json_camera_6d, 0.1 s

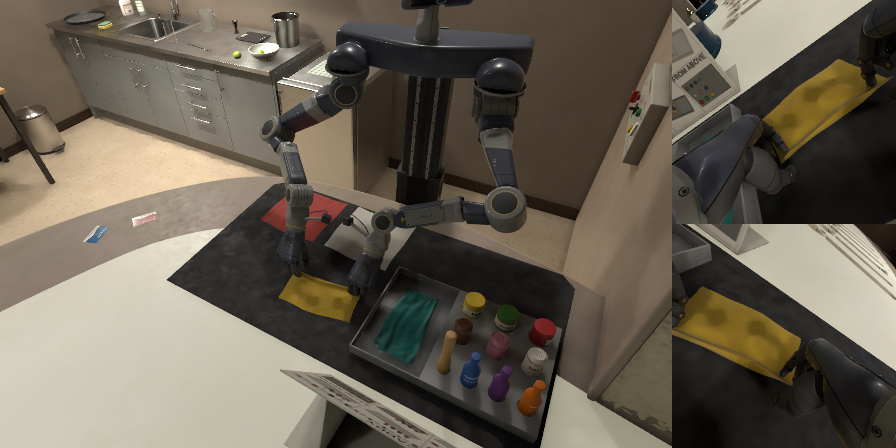R -105 140 1297, 21 68 70, -49 69 -53, 11, tips 15 28 124, 15 65 125, 6 43 73, -10 40 65, -22 39 59. L 64 188 1236, 1 61 79, 52 -68 52, 11, tips 15 -28 123, 16 -65 124, 7 -44 73, -10 -40 65, -22 -39 59. Base. Camera 989, -4 -74 -67
{"right": {"position": [-0.105, 0.140, 1.297], "rotation": [0.845, 0.228, -0.483, -0.489, 0.693, -0.529], "gripper": 0.011, "thumb": [0.015, 0.028, 0.124], "index": [0.015, 0.065, 0.125], "middle": [0.006, 0.043, 0.073], "ring": [-0.010, 0.040, 0.065], "little": [-0.022, 0.039, 0.059]}, "left": {"position": [0.064, 0.188, 1.236], "rotation": [-0.857, -0.403, 0.321, 0.515, -0.680, 0.521], "gripper": 0.011, "thumb": [0.015, -0.028, 0.123], "index": [0.016, -0.065, 0.124], "middle": [0.007, -0.044, 0.073], "ring": [-0.010, -0.040, 0.065], "little": [-0.022, -0.039, 0.059]}, "base": [0.000, 0.000, 0.000]}

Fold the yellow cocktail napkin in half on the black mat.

{"right": {"position": [-0.106, 0.137, 1.291], "rotation": [0.845, 0.225, -0.485, -0.489, 0.692, -0.532], "gripper": 0.015, "thumb": [0.016, 0.026, 0.124], "index": [0.015, 0.068, 0.125], "middle": [0.006, 0.043, 0.074], "ring": [-0.010, 0.040, 0.067], "little": [-0.021, 0.039, 0.059]}, "left": {"position": [0.063, 0.184, 1.230], "rotation": [-0.857, -0.403, 0.320, 0.515, -0.681, 0.521], "gripper": 0.015, "thumb": [0.015, -0.026, 0.124], "index": [0.015, -0.067, 0.125], "middle": [0.006, -0.044, 0.074], "ring": [-0.010, -0.040, 0.066], "little": [-0.021, -0.039, 0.060]}, "base": [0.000, 0.000, 0.000]}
